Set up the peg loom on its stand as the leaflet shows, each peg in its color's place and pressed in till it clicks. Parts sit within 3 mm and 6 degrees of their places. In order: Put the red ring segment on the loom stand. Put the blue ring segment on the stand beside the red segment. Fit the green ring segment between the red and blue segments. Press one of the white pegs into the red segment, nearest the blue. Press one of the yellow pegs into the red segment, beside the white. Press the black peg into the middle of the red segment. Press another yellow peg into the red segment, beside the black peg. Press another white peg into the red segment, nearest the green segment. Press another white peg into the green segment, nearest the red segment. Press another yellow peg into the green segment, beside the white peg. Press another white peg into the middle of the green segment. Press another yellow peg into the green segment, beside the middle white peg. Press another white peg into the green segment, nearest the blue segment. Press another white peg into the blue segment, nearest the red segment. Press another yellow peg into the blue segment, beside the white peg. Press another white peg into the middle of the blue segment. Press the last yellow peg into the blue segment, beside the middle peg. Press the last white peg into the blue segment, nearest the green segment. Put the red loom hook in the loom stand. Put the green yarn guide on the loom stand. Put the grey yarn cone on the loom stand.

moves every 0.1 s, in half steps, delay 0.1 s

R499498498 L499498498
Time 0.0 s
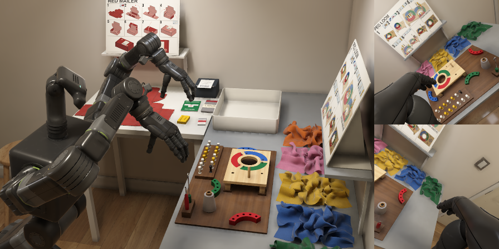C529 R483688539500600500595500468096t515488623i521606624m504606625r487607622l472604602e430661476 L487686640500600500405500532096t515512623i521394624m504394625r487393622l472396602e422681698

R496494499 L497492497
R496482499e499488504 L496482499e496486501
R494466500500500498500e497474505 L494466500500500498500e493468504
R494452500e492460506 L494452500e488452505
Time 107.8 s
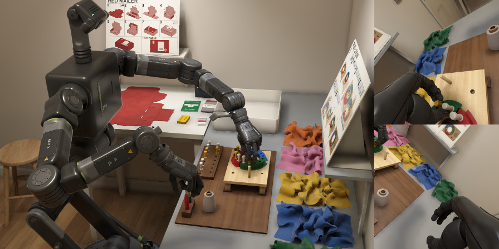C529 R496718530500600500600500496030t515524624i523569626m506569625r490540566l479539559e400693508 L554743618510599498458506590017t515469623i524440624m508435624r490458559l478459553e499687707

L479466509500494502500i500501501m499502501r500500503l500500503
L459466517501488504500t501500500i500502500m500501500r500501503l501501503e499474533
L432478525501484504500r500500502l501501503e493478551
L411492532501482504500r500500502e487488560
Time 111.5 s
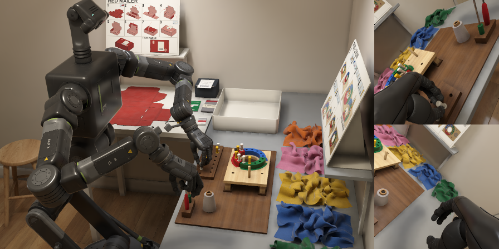C529 R495718530500600500600500496030t515524624i523569626m506569625r490540566l479539559e400693508 L507757633500600500424500565008t515465624i524443626m506442626r490460567l478461560e488698728

L500488502t499500500i500506500m500501500
L500474502t500496499i499502499m500503499r500500499
L502454502t501489496i499503497m500505497r500500497l501500498
L508440500t502486496m499506497
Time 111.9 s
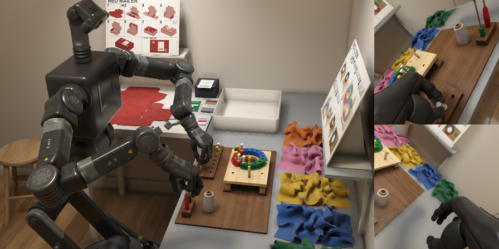C529 R495718530500600500600500496030t515524624i523569626m506569625r490540566l479539559e400693508 L508754633500600500424500565005t515465625i524446626m507443626r490460566l478461560e489697729

L531426493i499504498r500500497l501499497e519456492
L556420486500500498500m499507497r500500497l501500497e523448485
L577428479i498505499r500500497e525450474
L589438476r500500497l500500498
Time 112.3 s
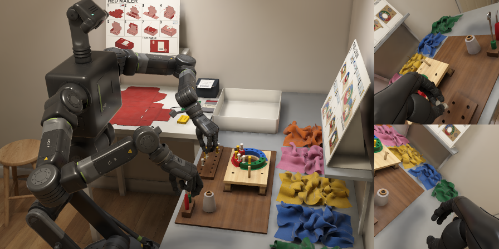C529 R495718530500600500600500496030t515524624i523569626m506569625r490540566l479539559e400693508 L515739631501600500424501565003t516462624i524445625m506443626r490460562l479461556e492689727

L597448475500500498500r500500497l500500498
L601458474t500489496i499506498l500500498
L605466473t500487495i499507497r500499497l500499498
L605474473t500486495m500508496l500499498
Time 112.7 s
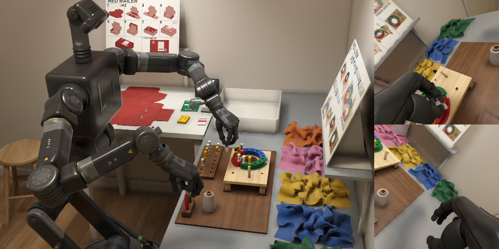C529 R495718530500600500600500496030t515524624i523569626m506569625r490540566l479539559e400693508 L536730625501600500424501565003t516462624i524446626m506443625r490460559l479461554e497682720

L601484474497500497500t500485495i498507497m500509496l500499498e516488441
L593498478r499499499e513494440
L570520485r499499499l500499499e508506451
L541538491
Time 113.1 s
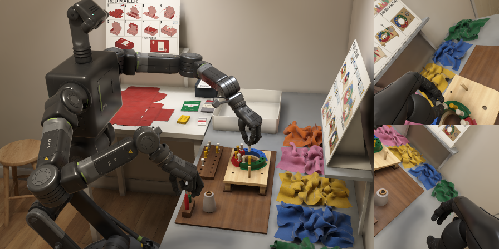C529 R496718530500600500600500496030t515524624i523569626m506569625r490540566l479539559e400693508 L556728620502600499424502565002t515462624i524446625m506443626r490459557l479459552e500680708

L518540498
L505528503r500499499l500499499
L498516502t500490497i499504499m500507497
L497504503500500498500r500499499
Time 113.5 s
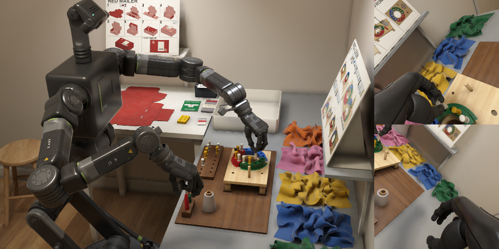C529 R496718530500600500600500496030t515524624i523569626m506569625r490540566l479539559e400693508 L560735619502600499424502565002t515462624i524446625m506443626r490458556l478458551e500683703

Lt500490496
L498498502
hold
L498502502
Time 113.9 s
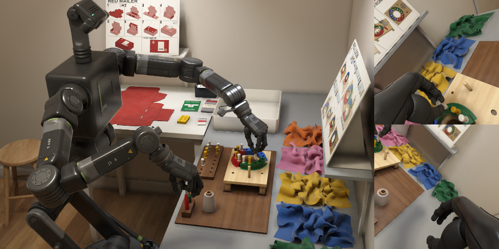C529 R495718530500600500600500496030t515524624i523569626m506569625r490540566l479539559e400693508 L560735619503600499424503565003t515463624i524446626m507443626r490457556l478458551e500683703

L498510502502500498500
L498516502
L498514500502500500500
L498510500
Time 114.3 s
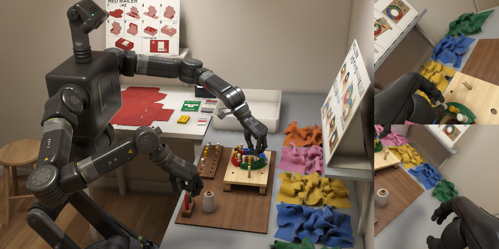C529 R495718530500600500600500496030t515524624i523569626m506569625r490540566l479539559e400693508 L560738619504600500424503565003t515463624i524446626m507443626r490457556l478458551e500684703

L498508502
L499508504
L499506504
L498506502
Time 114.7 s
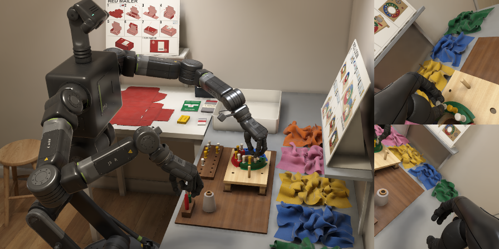C529 R496718530500600500600500496030t515524624i523569626m506569625r490540566l479539559e400693508 L560740619504600500424503565003t515463624i524446626m507443626r490457556l478458551e500686702

L498506502
L498506502
Lt500488496i499505498m499508496
Lt500487496i499506498
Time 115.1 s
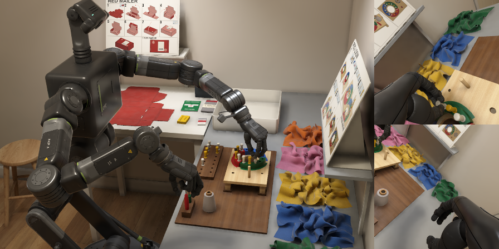C529 R495718530500600500600500496030t515524624i523569626m506569625r490540566l479539559e400693508 L560741619504600500424503565003t515462624i524446626m507443626r490457556l478458551e499686702

Lt500485495i498506497m499509496
hold
hold
L497508503t501483493i499507497m500510495
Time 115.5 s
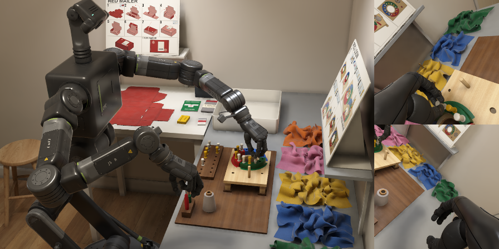C529 R495718530500600500600500496030t515524624i523569626m506569625r490540566l479539559e400693508 L560741619504600500424503565002t515462624i523446625m506443625r490457556l478458551e499686702

L497514503t501480492i498509497m500512494
L497518505t501479492
L497520505
L497522507i498509496
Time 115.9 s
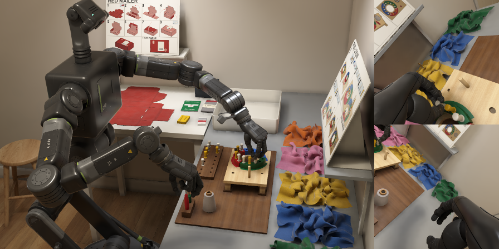C529 R495718530500600500600500496030t515524624i523569626m506569625r490540566l479539559e400693508 L560742618504600500424503565002t515462624i523447625m506443625r490457556l478458551e499687702

L497522507
hold
hold
L497514505
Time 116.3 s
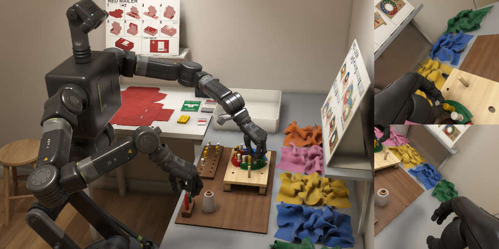C529 R495718530500600500600500496030t515524624i523569626m506569625r490540566l479539559e400693508 L560743619504600500424504565001t515462624i524447625m506444625r490457556l478458551e499688702

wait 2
L499508504t501489496i499504498m499506497
L499502504t500501500i500501500m500501500
L498502502i500499500m500499500
L498502502t500502500i500498500m501498500
Lt500501500i500498500m500498500
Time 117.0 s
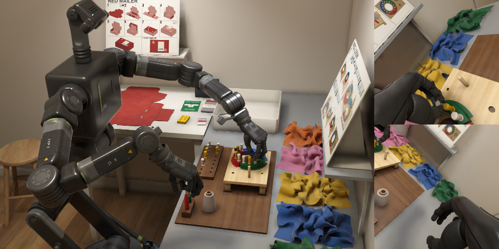C529 R495718530500600500600500496030t515524624i523569626m506569625r490540566l479539559e400693508 L560743619504600500424503565004t515464624i524447625m506443625r490457556l478458551e499688702

L497500505t500502500i500497500m500497500
L497496503t500507500i500490500m500493500r500501504l500502503
L498492502t500506500i500489500m500492500l500501503
L500480502t500504500m500495500r500502507l501502506
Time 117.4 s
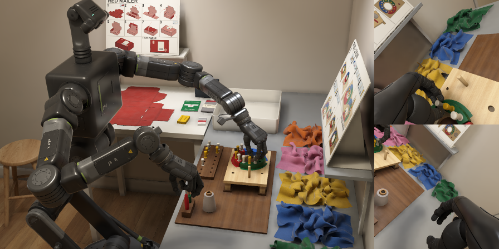C529 R496718530500600500600500496030t515524624i523569626m506569625r490540566l479539559e400693508 L559743619504600500424503565011t515467624i524443625m506439625r490458556l478458551e499688702

L499470504i500497501m500499500r500501504l501500504
L490458512500496500500i500501500m500502500l500500503
L479452525500492500500t500501500i500501500m500501500r500500502l500500502e501472533
L462462549498490500500r500500502e495478561
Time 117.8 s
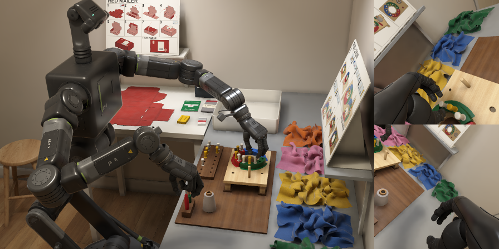C529 R496718530500600500600500496030t515524624i523569626m506569625r490540566l479539559e400693508 L559738620504600500424502564021t515471624i524434625m506435625r490459562l478460557e499685704

L446482573498488502500r500500502e485490583
L436502583501486504500r500500502l501500501e476502589
L434508584500486502500e471506584
L434514584500486502500e465506583
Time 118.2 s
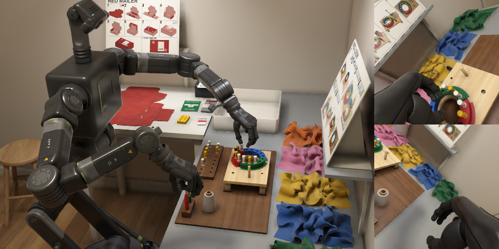C529 R495718530500600500600500496030t515524624i523569626m506569625r490540566l479539559e400693508 L550734632503600500418503558022t515471624i524435625m506435625r490459565l478460558e497683719

L434520584500486502500l500501501e461506582
L438526581501486504500
L438532581501486504500
L441538576498486502500
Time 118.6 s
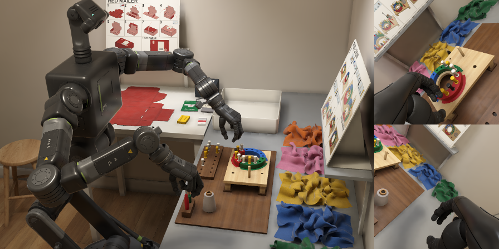C529 R495718530500600500600500496030t515524624i523569626m506569625r490540566l479539559e400693508 L537738648502600500413502549022t515471624i524435625m506435625r490459566l479461559e489684736

L447544569498486502500
L460548550501486504500
L474546532500488502500
L489538515500490502500
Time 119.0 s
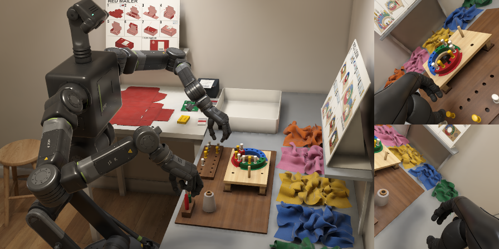C529 R495718530500600500600500496030t515524624i523569626m506569625r490540566l479539559e400693508 L526746662501600500408501540022t515471624i524435625m506435625r490459566l478461559e480687747

L497528505500492502500
L500514500
hold
hold
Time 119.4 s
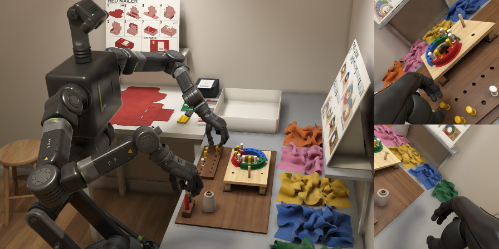C529 R495718530500600500600500496030t515524624i523569626m506569625r490540566l479539559e400693508 L525753664500600500406500535022t515471624i524435625m506435625r490459566l478461559e479690747

L500506502t500497500i500502500m500503500
L500516502i499501500m500501500
L498520502t501492498i499503499m500504498r500500499l501500499
L498516502t500497500i500503500m500504500r500500501l501500500
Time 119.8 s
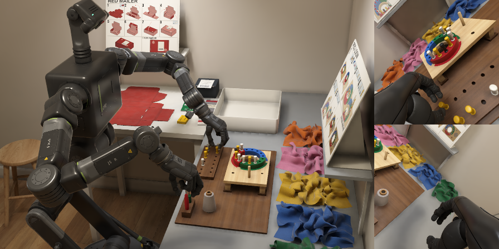C529 R495718530500600500600500496030t515524624i523569626m506569625r490540566l479539559e400693508 L525755664500600500406500535018t515469624i524436625m506437625r490459566l478461559e478691747

L500510500t500497500i500503500e502500498
L500508500i500502501m500503501r500500501l500500501e503498497
Lt500497500i500504500m500505500
Lt500497500i500504500m500505500
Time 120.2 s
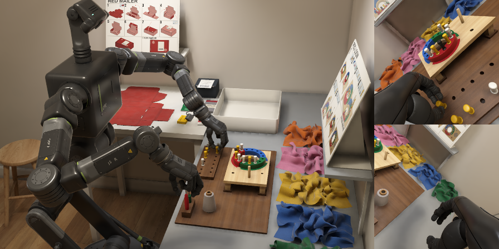C529 R495718530500600500600500496030t515524624i523569626m506569625r490540566l479539559e400693508 L525757664500600500406500535010t515465624i523439625m506441625r490460566l479461560e479691747

Lt500496500i500505500m500505500
Lt500501500i500504500m500499500
Li500505500m500499499
L498496502t500496499i500501500m500503499
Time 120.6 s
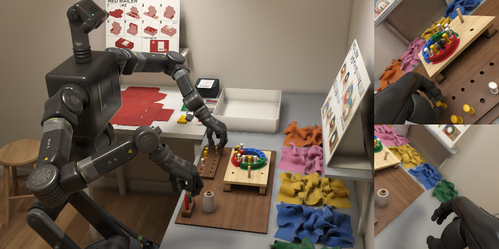C529 R495718530500600500600500496030t515524624i523569626m506569625r490540566l479539559e400693508 L525757664500600500406500535007t515465625i524444626m507443626r490460566l479461560e479691747

L498488502t501489497i499502499m499507498r500500498l500500498
L498476500t501488497r500500497l501500497
L500458500t501488496i499504498
L503442497500500498500i499505498m500506497r500500497l501499497
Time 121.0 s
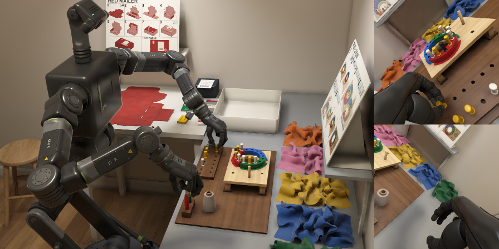C529 R495718530500600500600500496030t515524624i523569626m506569625r490540566l479539559e400693508 L525754664500600500406500535004t516463624i523444626m506444626r490460564l479461558e479691747

L515426484m500507497r500500497
L528418467t500490497l500500498
L545424451r500500497l500500498e544472456
L555436441e549474442
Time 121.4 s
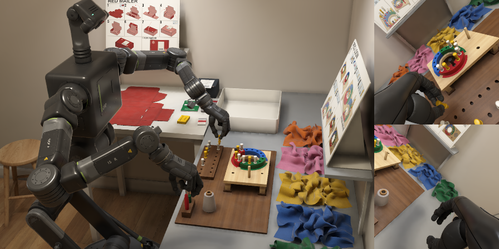C529 R495718530500600500600500496030t515524624i523569626m506569625r490540566l479539559e400693508 L529740660501600500406501535004t516463624i524444625m506444626r490460561l479460555e482686746

L563450433502500498500r500499497l500499498
L565458431
L566466428t499490497r500499498l500499498
L568470428500500498500t499488496i499506498m500507496r500499498l500499498
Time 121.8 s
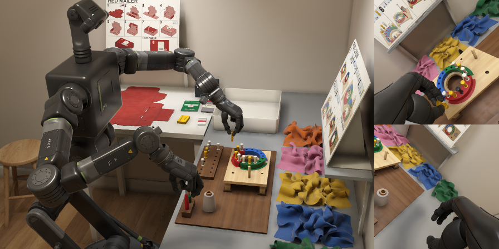C529 R496718530500600500600500496030t515524624i523569626m506569625r490540566l479539559e400693508 L542730646501600501406501535004t516463624i524444625m506444626r490459558l479459553e492682732

L570478425499500496500t500487496m500508496
L568486428t500485494i499507497m499509495r499499499e528490412
L567496430t500485495r499499499e522490411
L562508437499500496500
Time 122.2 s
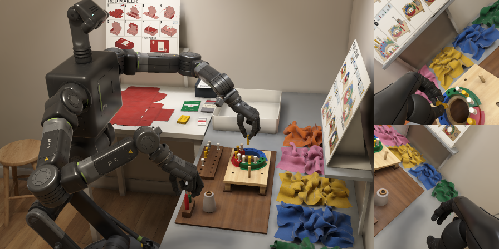C529 R496718530500600500600500496030t515524624i523569626m506569625r490540566l479539559e400693508 L556726630502600501406501535003t516463624i524445625m506445625r490458556l478459551e499681714

L543524454r500499499
L523538474
L511538494t501485494m501508496
L502528502t501488496i498504499m501507497
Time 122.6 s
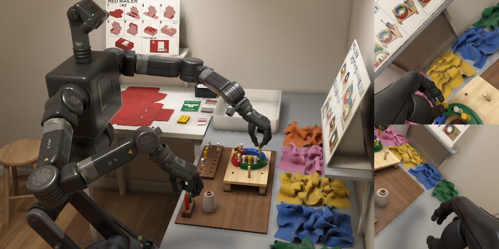C529 R496718530500600500600500496030t515524624i523569626m506569625r490540566l479539559e400693508 L564732621503600501406502535002t515462624i524446625m505445625r490457556l478458551e501682700

L499514504t501490497m500506498
Lm499507497
Lt500490497i499505498
hold
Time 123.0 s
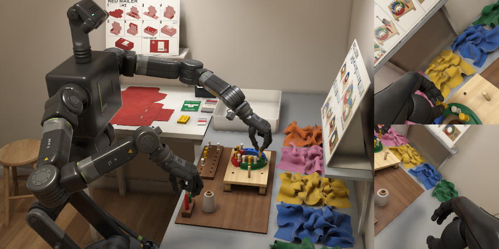C529 R496718530500600500600500496030t515524624i523569626m506569625r490540566l479539559e400693508 L565735621503600500406503535003t516462624i523445625m506444626r490457556l478458551e500684699

hold
L498508502502500500500
L498516502504500499500
L498518500504500499500
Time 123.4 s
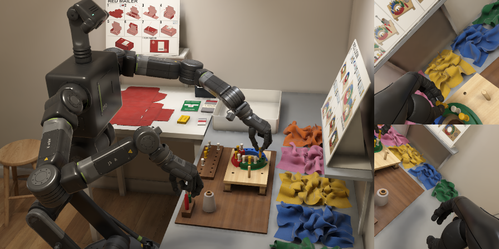C529 R495718530500600500600500496030t515524624i523569626m506569625r490540566l479539559e400693508 L565736621503600501406503535003t516463624i524445625m506444626r490457556l478458551e500684699

L498514500
L498510500
L498508502
L498506502
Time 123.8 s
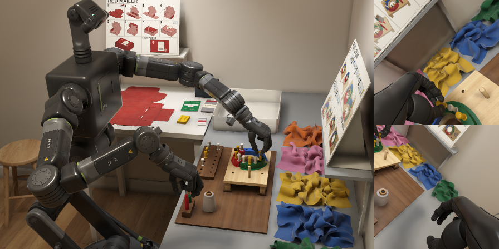C529 R496718530500600500600500496030t515524624i523569626m506569625r490540566l479539559e400693508 L565739621504600503406502535003t516463624i524445625m506444626r490457556l478458551e500686698

L498506502
L498506502
L498506502
hold
